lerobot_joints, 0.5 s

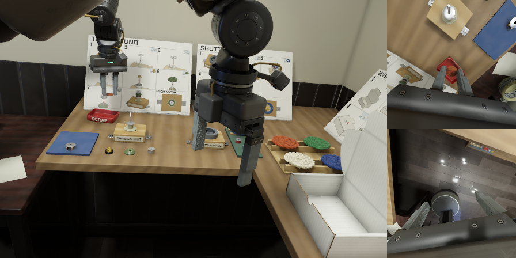R joints 132 21 -128 88 -71 39 151, 565 -238 217, 0 0 -100, 0 -100 0, 110. L joints 120 31 -137 70 -70 34 29, 616 411 122, 0 0 -100, -100 8 0, 26. Torso joints 670. Camera 268 -554 462, 55 73 -41, 82 -56 10
{"right_j1.pos": 132.0, "right_j2.pos": 20.6, "right_j3.pos": -128.0, "right_j4.pos": 88.0, "right_j5.pos": -71.2, "right_j6.pos": 39.4, "right_j7.pos": 150.7, "right_grip.pos": 100, "left_j1.pos": 120.0, "left_j2.pos": 31.2, "left_j3.pos": -137.3, "left_j4.pos": 69.5, "left_j5.pos": -70.1, "left_j6.pos": 34.3, "left_j7.pos": 28.8, "left_grip.pos": 24, "t1.pos": 669.7}

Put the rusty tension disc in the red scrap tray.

{"right_j1.pos": 132.0, "right_j2.pos": 20.5, "right_j3.pos": -128.0, "right_j4.pos": 87.9, "right_j5.pos": -71.2, "right_j6.pos": 39.5, "right_j7.pos": 150.6, "right_grip.pos": 100, "left_j1.pos": 114.1, "left_j2.pos": 37.1, "left_j3.pos": -134.7, "left_j4.pos": 67.4, "left_j5.pos": -69.7, "left_j6.pos": 28.6, "left_j7.pos": 11.4, "left_grip.pos": 15, "t1.pos": 669.1}
